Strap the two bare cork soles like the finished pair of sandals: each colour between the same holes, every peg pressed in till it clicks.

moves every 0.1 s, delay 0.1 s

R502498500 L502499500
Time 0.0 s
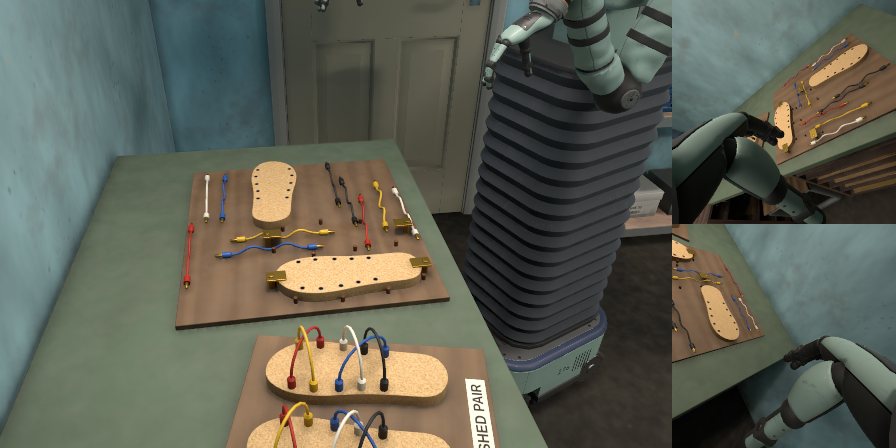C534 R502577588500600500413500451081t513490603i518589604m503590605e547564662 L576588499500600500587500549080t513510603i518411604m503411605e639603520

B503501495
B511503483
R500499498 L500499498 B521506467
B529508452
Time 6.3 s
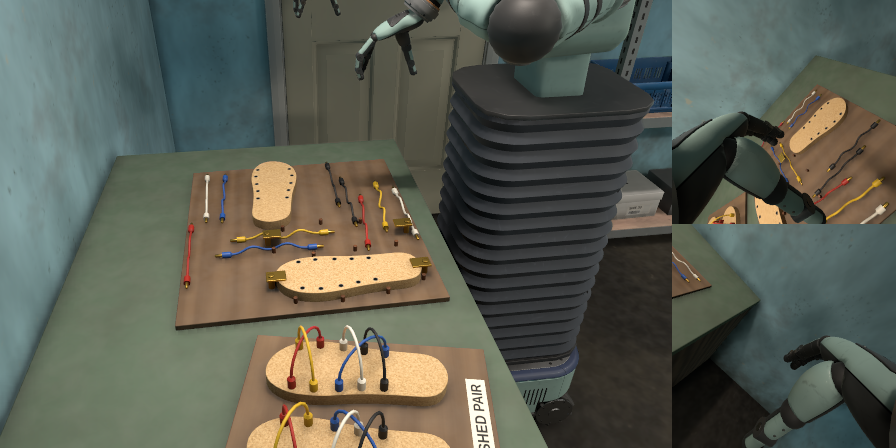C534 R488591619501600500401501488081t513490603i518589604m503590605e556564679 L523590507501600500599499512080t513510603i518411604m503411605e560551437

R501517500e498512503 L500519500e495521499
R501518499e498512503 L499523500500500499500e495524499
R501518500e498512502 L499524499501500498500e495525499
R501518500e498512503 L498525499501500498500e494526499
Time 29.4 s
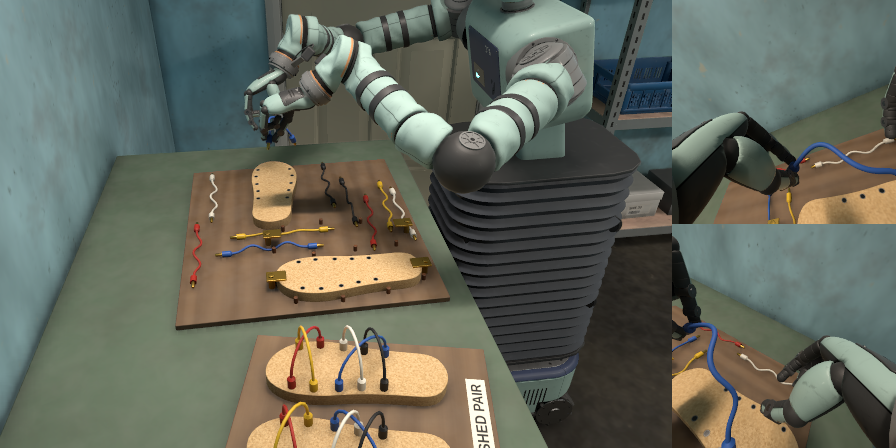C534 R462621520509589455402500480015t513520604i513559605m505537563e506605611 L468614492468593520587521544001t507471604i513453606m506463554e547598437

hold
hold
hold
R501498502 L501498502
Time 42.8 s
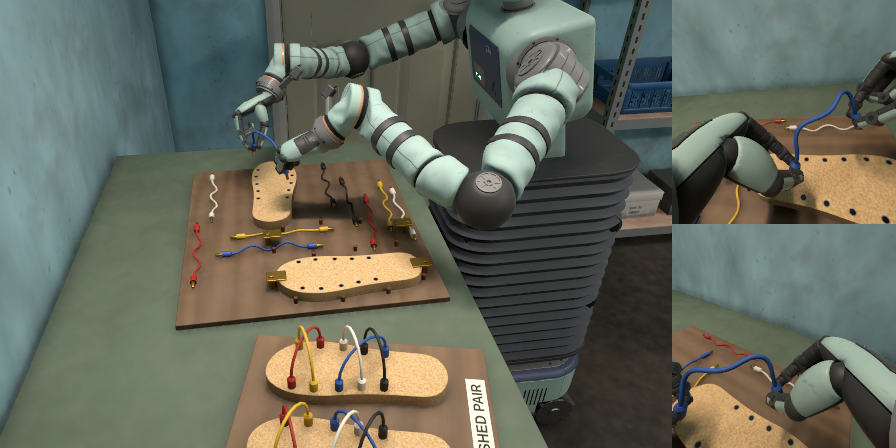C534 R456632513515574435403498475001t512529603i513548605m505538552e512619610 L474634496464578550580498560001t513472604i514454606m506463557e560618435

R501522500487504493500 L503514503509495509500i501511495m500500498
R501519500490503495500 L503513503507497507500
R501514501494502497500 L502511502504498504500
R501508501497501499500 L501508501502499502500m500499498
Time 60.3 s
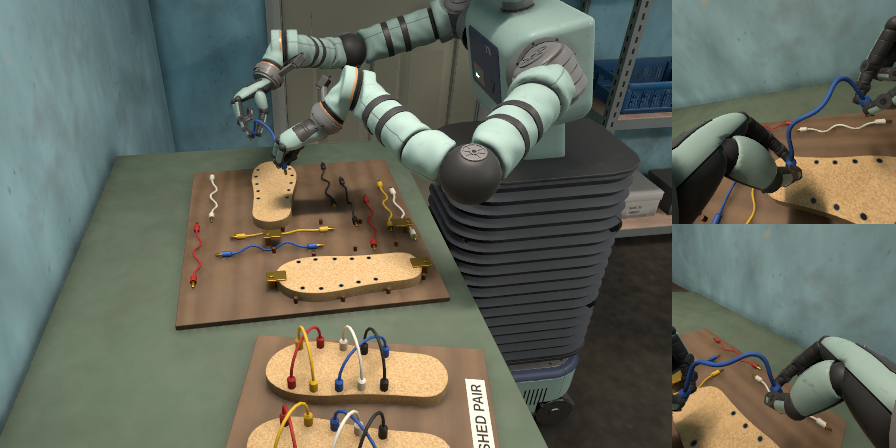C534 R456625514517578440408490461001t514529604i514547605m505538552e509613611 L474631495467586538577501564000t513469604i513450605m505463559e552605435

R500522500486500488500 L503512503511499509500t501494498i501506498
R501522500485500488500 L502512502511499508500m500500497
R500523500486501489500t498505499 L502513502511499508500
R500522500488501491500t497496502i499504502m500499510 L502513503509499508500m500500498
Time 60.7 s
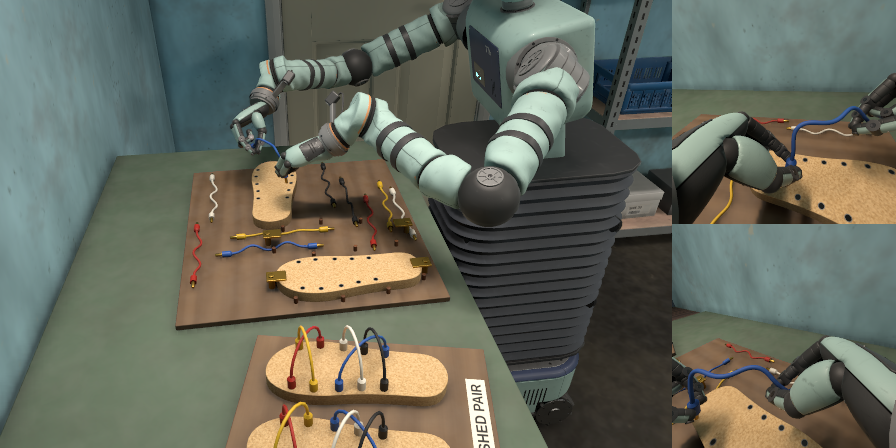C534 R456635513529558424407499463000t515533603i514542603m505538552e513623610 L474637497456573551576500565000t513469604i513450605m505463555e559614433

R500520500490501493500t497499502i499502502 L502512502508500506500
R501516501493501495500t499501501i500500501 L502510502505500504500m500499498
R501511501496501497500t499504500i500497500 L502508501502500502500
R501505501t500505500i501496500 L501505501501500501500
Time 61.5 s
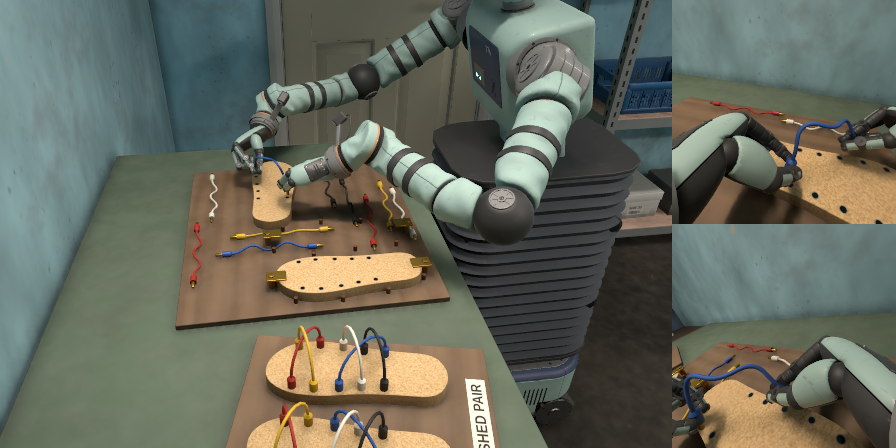C534 R456643512533547418407502464000t512533606i515541605m505537562e517629608 L474643497451566557576500565000t513469604i513450605m505462553e564620433

Rt501509498i501494498
Rt501512497i501491497m500500497 Lt500492498i501508498
R501497503t501512496 L501497501
R500495505t501510497i501494497m500500498 L501493501499500500500
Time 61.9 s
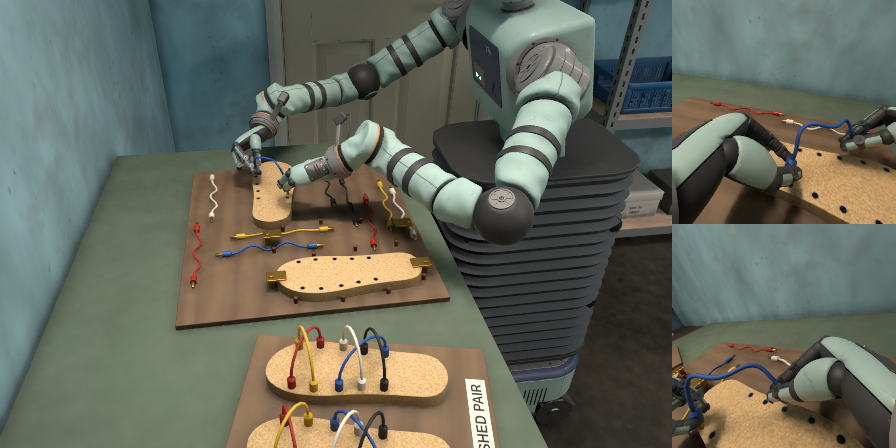C534 R456643513533547418407502464000t512534606i514541605m505537560e517629608 L474642497451566557576500565000t513469604i513450605m505462553e564620433

R498493509t501500499i500503500m500499501 L501489501498500500500t501491497i501509497
R497489512t501488500i498516502m500500502 L500484500496501499500
R498485512501500501500t502490499i498518501m500500503 L499479499494501499500
R499480510504500502500t501488499i499513500 L498477499492501499500
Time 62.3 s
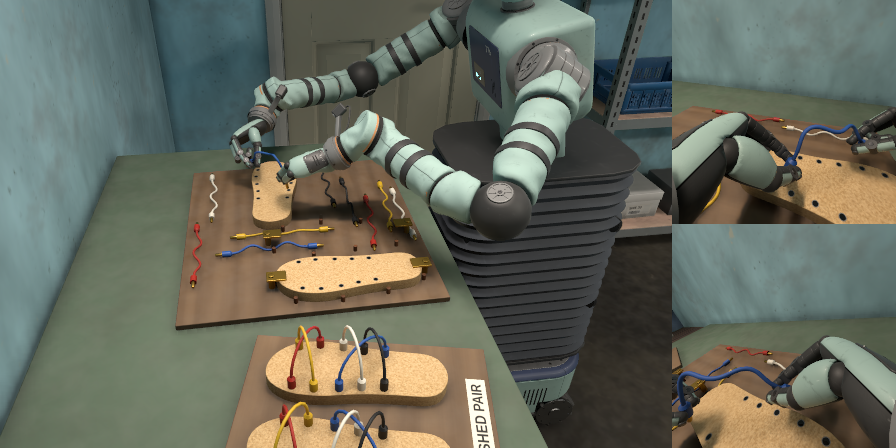C534 R454639517532548418407502464005t512527606i513553606m505537562e516628611 L474636496452570553576503565000t512468604i513450605m505462553e562616433

R502477507508500503500 L498476499490501498500
R505476504511499504500 L498475498488501498500
R506476502514499506500 L498475498488501498500
R507476501516500507500 L497475498488501498500e485479503
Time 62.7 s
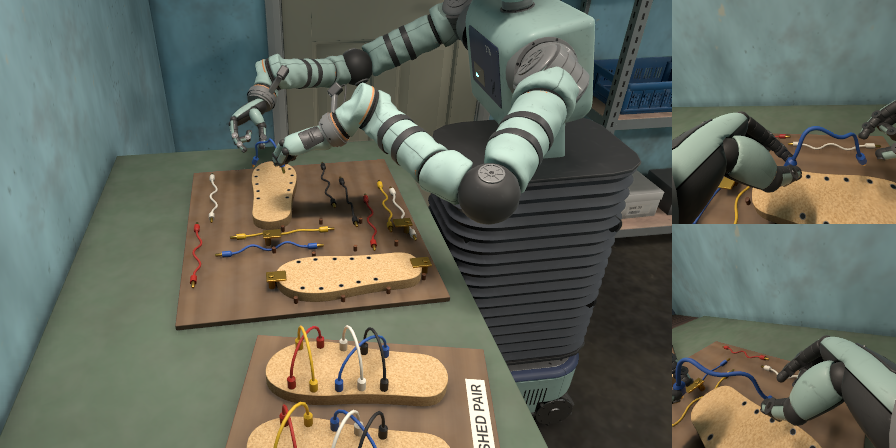C534 R455630519529563428407502464014t513520605i513558605m506537563e511619615 L472627495455579542577511562000t512468604i513450605m505462553e556608433

R508476501516500507500 L497475498488501498500
R508477500516499507500 L498477498489500499500
R508478500516499507500 L498480499490500499500
R507480500514500506500 L499484499492500499500i502510497
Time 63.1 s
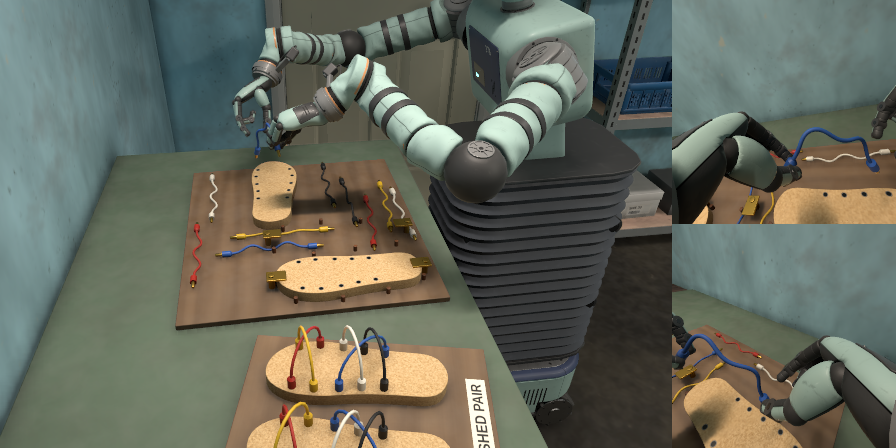C534 R458621519521581446407500464015t513520605i513558605m506537563e507607614 L471617493457586528578520559000t512469604i513450605m505462553e550600435

R505484500511500505500 L500488500495500499500t502491497
R504488500508500503500 L500493500i502510496
R503492501505500502500 L500496500499500500500
R502496501 L501497501
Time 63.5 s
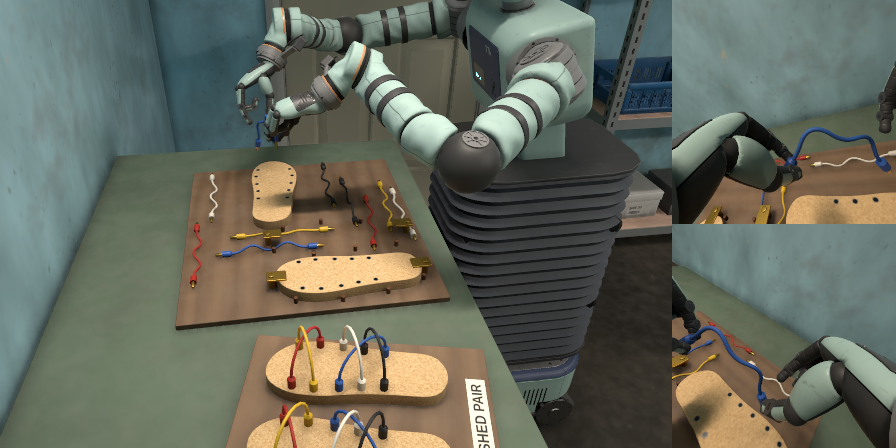C534 R459617520516589457407500464015t513520605i513558605m506537563e505600612 L470615493458588523579522558000t513469604i514450605m505462553e549598436

hold
hold
hold
hold
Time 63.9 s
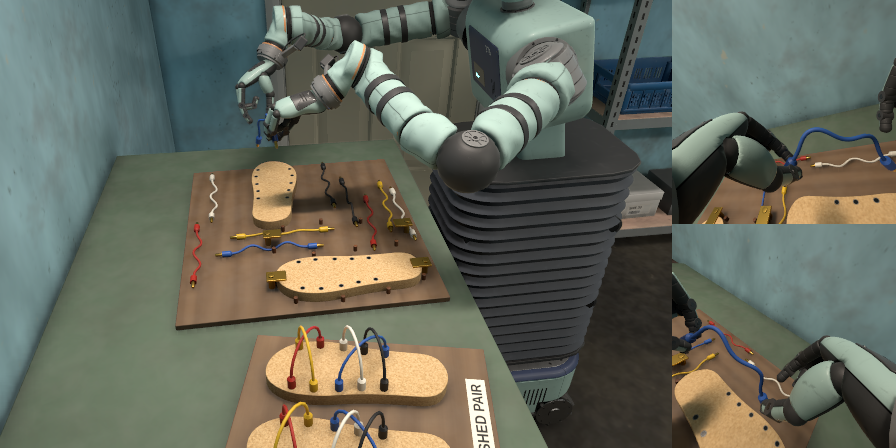C534 R459616520516589457407500464015t513520605i513558605m506537563e505600611 L470614493458588523579522558000t513469604i514450605m505462553e549598436

hold
hold
hold
hold
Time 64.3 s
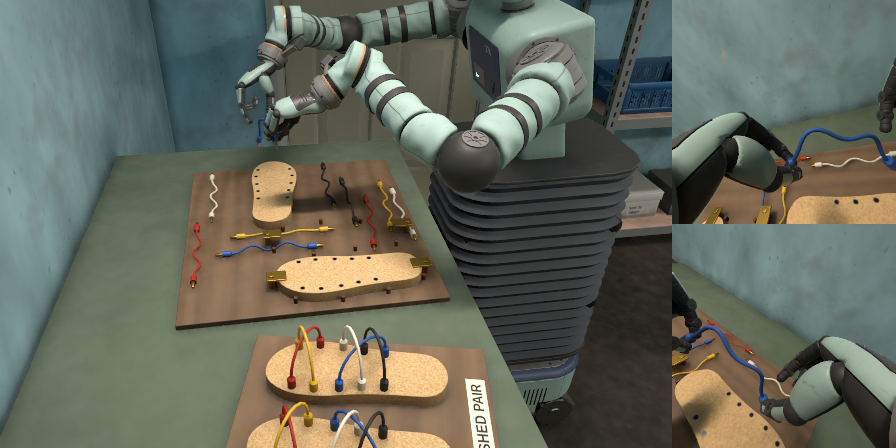C534 R459617520516589457407500464015t513520605i513558605m506537563e505600611 L470614493458588523579522558000t513469604i514450605m505462553e549598436

hold
hold
hold
hold
Lt502489496i501509497
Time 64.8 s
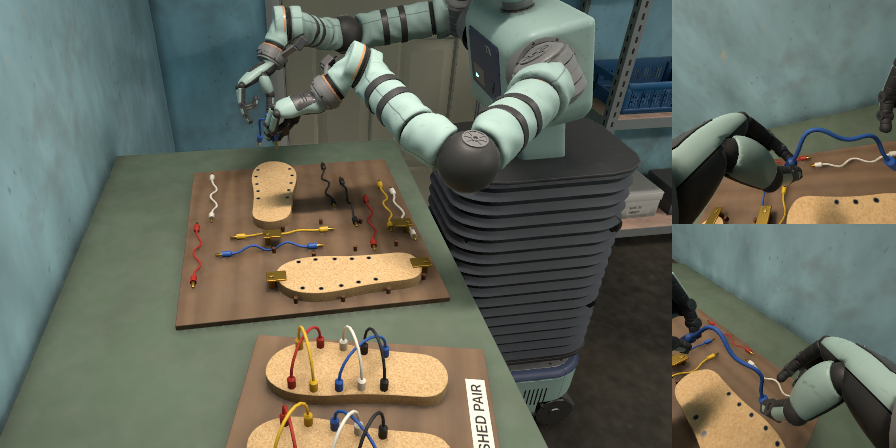C534 R459617520516589457407500464015t513520605i513558605m506537563e505600611 L470614493458588523579522558000t513469604i514450605m505462553e549598436

hold
hold
hold
hold
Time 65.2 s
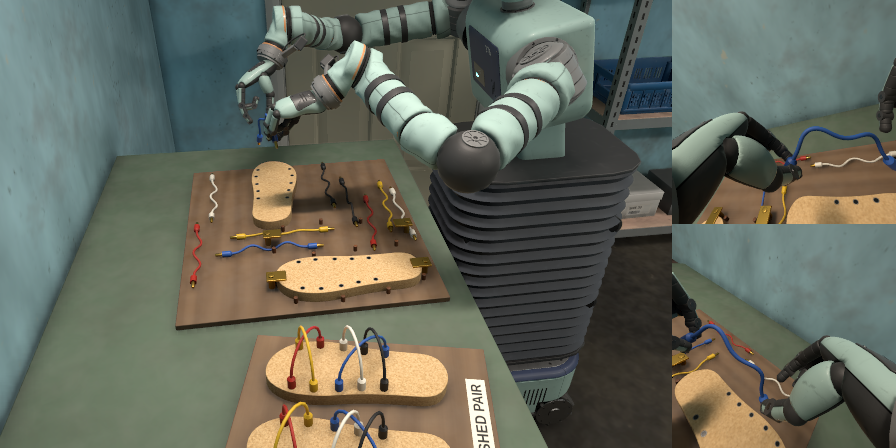C534 R459617520516589457407500464015t513520605i513558605m506537563e505600611 L470614493458588523579522558000t513468604i513450605m505462553e549598436

R501500500503499501500
R501502499506499502500
R501505497509498504500
R501507496511497506500
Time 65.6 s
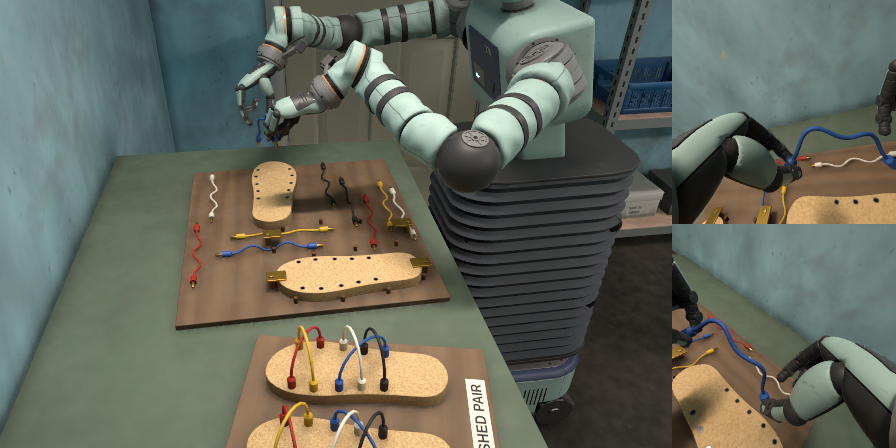C534 R459618519514593465407500462015t513520605i513558605m506537563e505598609 L470614493458588523579522558000t513468604i513450605m505462553e549598436

R502510496511497506500
R502511496509498505500t500504500i500497500
R502510497t500506500i500495500
R502507499501500501500t500506500i500495500
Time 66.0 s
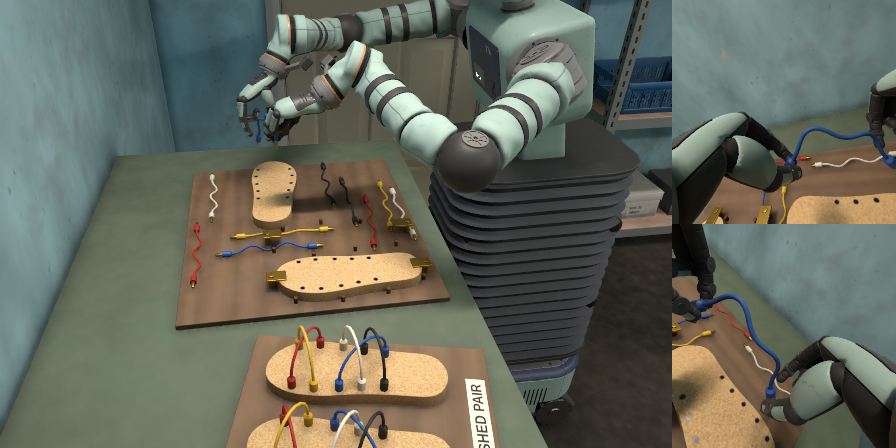C534 R459624517508597478409499459011t513523605i513556605m506537563e505598604 L470614493458588523579522558000t513468604i513450605m505462553e549598436

R502503501t500505500i500495500
R502500501500500500500t500505500i500495500
Rt500505500i501495500
Rt500505500i501494500
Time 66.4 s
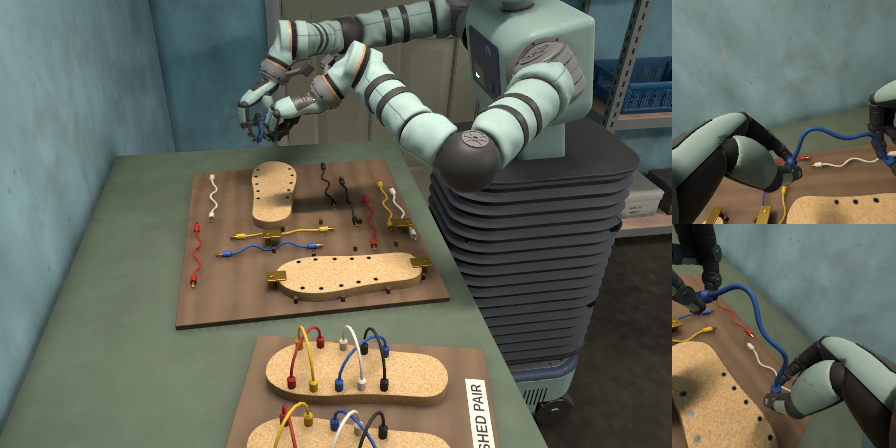C534 R459625517508597478409498459002t513529605i513551606m506537563e505598604 L470614493458588523579522558000t513468604i513450605m505462553e549598436

Rt500502499i500497499
R501498501t501507497i501492497m500500498
R500496501500499501500t501512495i502488495m500500497 L501500502503500501500
R500493500500498501500t501514495i502487495 L502503502506500501500
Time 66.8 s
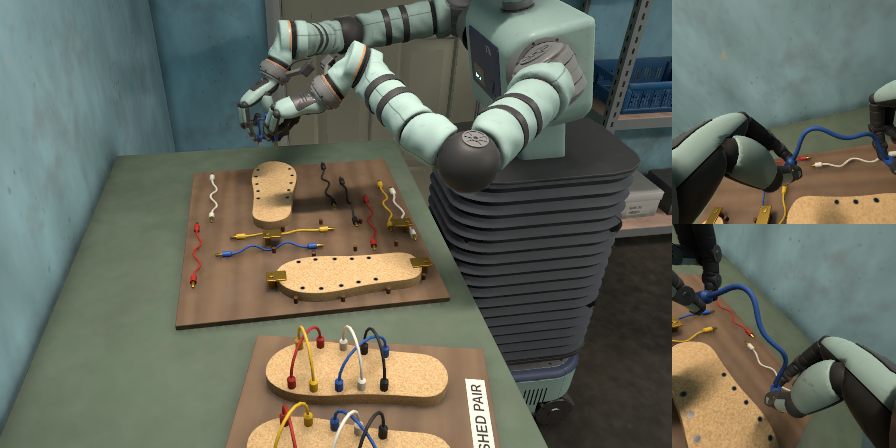C534 R459625517508597478409498459001t513530604i513549605m506537561e505598604 L470615493458587525578521558000t513468604i513450605m505462553e549598435

R500490500500497502500m500500497 L503506502510499501500
R499487499500496503500t501511496i502490496m500500497 L504509503514499501500
R498485499499495503500t501507498i501494498 L505511503516499501500
R498484499499494504500t501506498i501495498m500500497 L505512503517498502500
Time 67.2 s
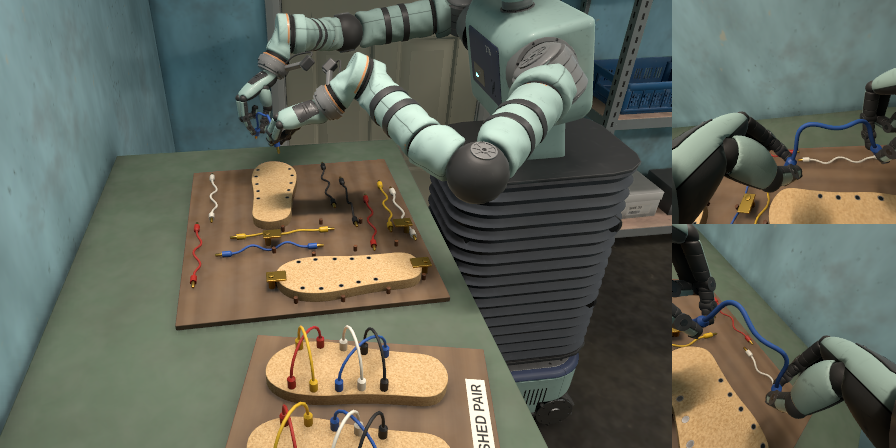C534 R458620516506597478412495453000t513530604i513549605m506537558e505596604 L472619494456580541577510562000t513468604i513450605m505462553e554603433

R498484499499494504500 L504512504517498502500
R498486500499495503500m500500497 L504511505516498502500
R498489500500496503500 L504509504513497502500
R499491500500498502500 L503506502509498502500
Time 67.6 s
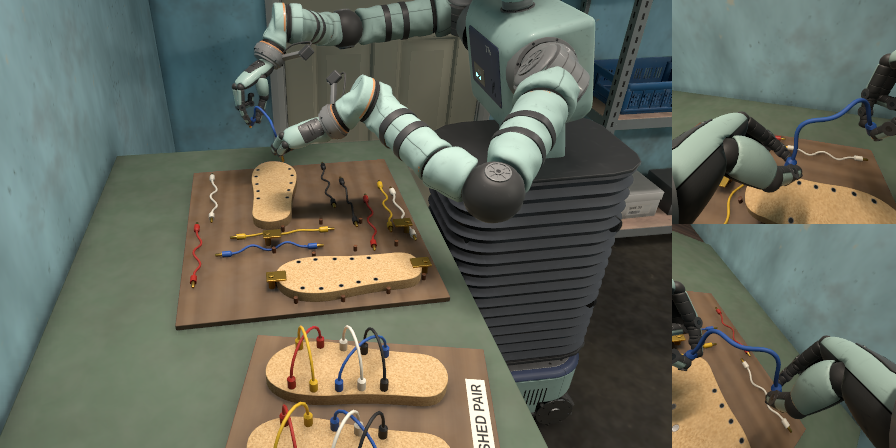C534 R457615515502597478416490446001t513530604i513549605m506537555e505594603 L473624496452567557575497566000t513468604i513450605m505462553e559610432

R501494501499499501500 L502502501504499501500
L501499501
L500498502500500500500
hold
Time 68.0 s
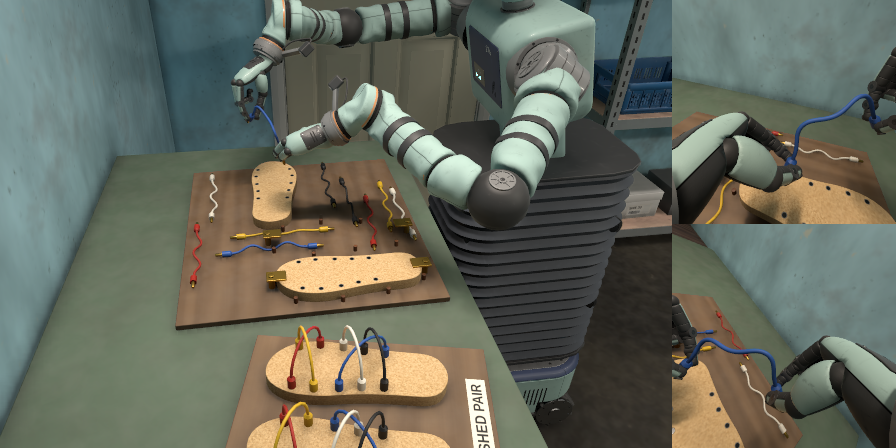C534 R457614515502597477417489446001t513530604i513549605m506537554e505594603 L473625496451564559574495567000t513468604i513450605m505462553e560612432

L501498501
hold
Lt501493498i501508498
Lt500498499i500503499
Lt500501500i500499500
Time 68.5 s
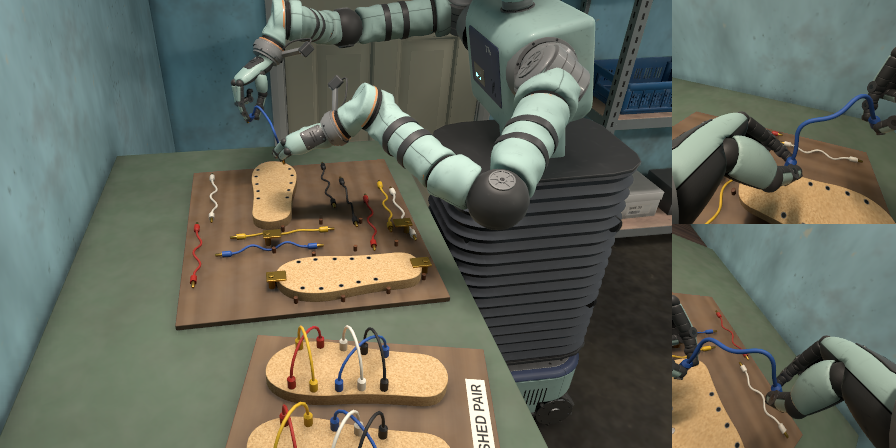C534 R457614515502597477417489446001t513530604i513549605m506537554e505594603 L473625496451564559574495567000t513469604i513449605m505462553e560611432

Lt500501500
Lt500501500i500498500
Lt500502500i500498500
Lt500507500i500494500m500500501
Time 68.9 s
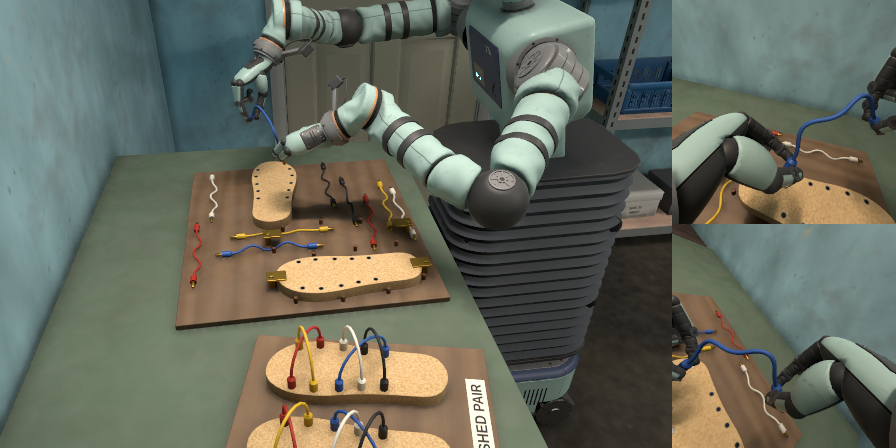C534 R456614515502597477417489446001t513530604i513549605m506537554e505594603 L473625496451564559574495567003t513471604i513447605m505462553e560611432

Lt500511500i500492500m500501504
Lm500501503
Lm500500505
Lm500500505
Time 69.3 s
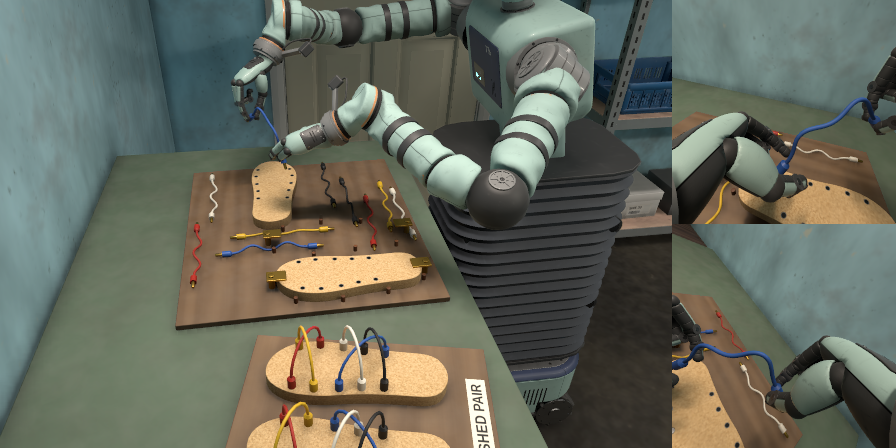C534 R456614515502597477417489446001t513530604i513549605m506537554e505594603 L473625496451564559574495567016t513481604i513440605m505463557e560611432

Lm500500505
hold
Rt502505499 L502498500m500500502
L504497498
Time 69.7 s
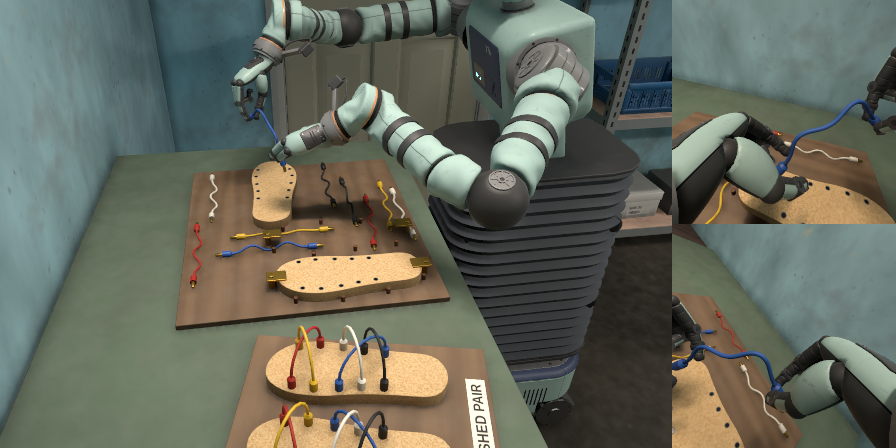C534 R456614515502597477417489446001t513530604i513549605m506537554e505594603 L473625496451564559574495567017t513482604i513439605m505463562e561611431

L507495494
L510494491
L512493489e512488491
Rt500507498 L512492489e513486490
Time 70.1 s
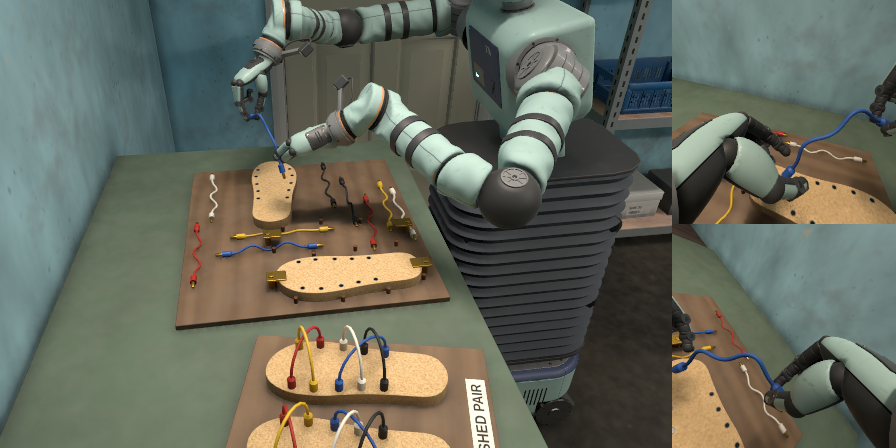C534 R457614515502597477417489446001t514529604i513549605m506537554e505594603 L477623492451564559574495567017t513482604i513439605m505464562e565608428

L510494491
Ri501494498 L507495494
Ri501493498 L504496498
Rt501507498
